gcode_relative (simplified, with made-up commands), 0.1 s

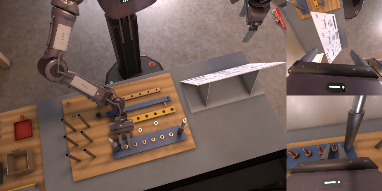R 574 -293 55, 86 -24 -45, -27 -96 0, 25. L 464 299 475, 0 0 -100, -86 50 0, 110. Base. Camera 831 -284 1216, -36 15 -92, 45 89 -3

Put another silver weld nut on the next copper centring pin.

T1 G91 G1 X-0.2 Y-0.8 Z6.9 A0.0 B0.0 C0.0 S31.3
